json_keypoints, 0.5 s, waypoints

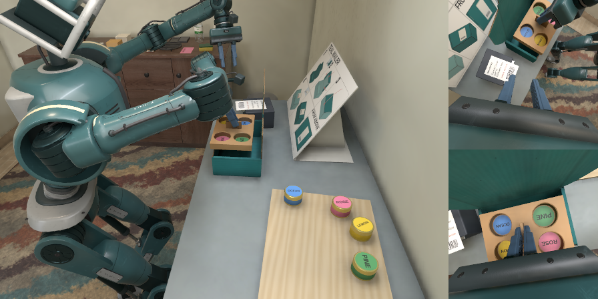R 470 32 128, 40 -14 -91, -34 -94 0, 5. L 506 257 239, 0 -45 -90, -100 3 -1, 32. Base. Camera 267 -796 632, 16 80 -58, 97 -22 -4
{"right": {"points": [422.5, 49.8, 236.9, 474.6, 44.1, 128.2, 466.1, 20.8, 128.2]}, "left": {"points": [506.9, 310.5, 346.3, 480.2, 257.9, 238.6, 532.5, 256.1, 239.2]}, "base": [0.0, 0.0, 0.000]}

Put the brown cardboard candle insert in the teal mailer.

{"right": {"points": [440.5, 43.3, 220.3, 491.9, 36.1, 111.7, 485.1, 16.9, 111.6]}, "left": {"points": [506.7, 310.5, 346.2, 480.0, 257.9, 238.5, 532.3, 256.1, 239.1]}, "base": [0.0, 0.1, 0.000]}
